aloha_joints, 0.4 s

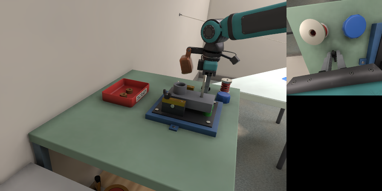R joints 12 12 96 0 72 -35, 752 -152 864, 0 0 -100, -38 92 0, 16. Camera 467 611 1190, 56 -71 -43, -77 -63 4
[0.216, 0.208, 1.667, -0.001, 1.262, -0.609, 0.15]

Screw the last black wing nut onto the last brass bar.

[0.203, 0.200, 1.632, -0.001, 1.305, -0.739, 0.06]
